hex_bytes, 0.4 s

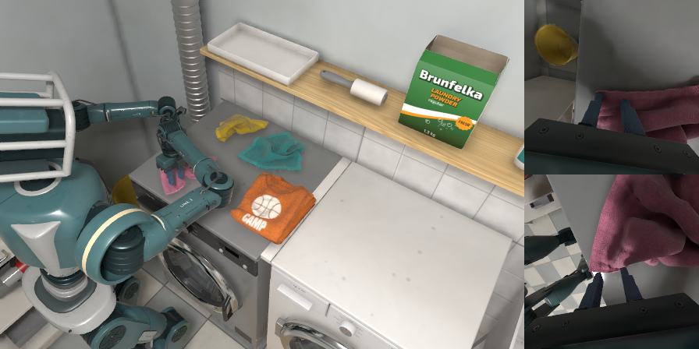R -291 1089 946, -3 99 -10, 65 10 76, 32. L -323 1128 1129, 0 100 -1, 80 -1 -61, 32. Base. Camera 1998, 1 75 66, 100 -1 0

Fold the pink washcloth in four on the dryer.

84973487572C861ABCB58800800800800800800B4B800800800
